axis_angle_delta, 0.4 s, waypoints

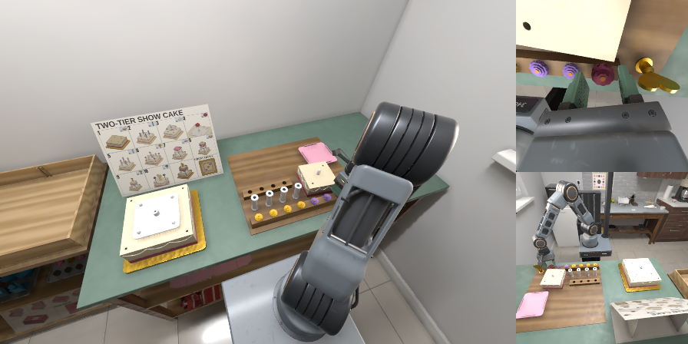R 339 -302 83, 13 4 -99, 25 -97 -1, 49. Base. Camera 14 141 683, 63 -21 -75, -32 -95 0

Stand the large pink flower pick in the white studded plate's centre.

position: -0.1 0.0 -2.4; rotation: -0.98 0.09 0.17 0.1; gripper: 5.4
